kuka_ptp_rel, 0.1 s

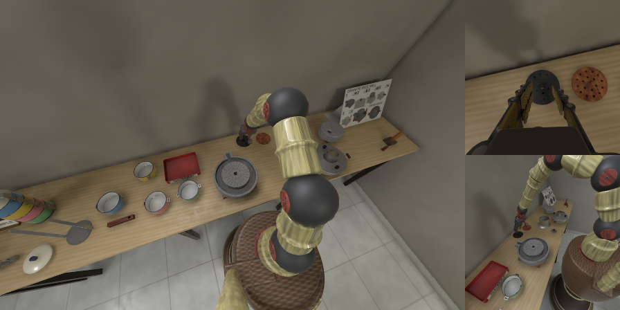R joints 1 23 40 82 0 9 0, 728 -12 91, 42 -1 -91, -3 -100 0, 46. Torso joints 245. Head -9 57. Camera 49 181 942, 53 -8 -85, -15 -99 0

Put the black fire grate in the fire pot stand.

PTP_REL {A1 -0.03, A2 0.25, A3 -0.07, A4 -0.22, A5 -0.27, A6 0.08, A7 0.28}
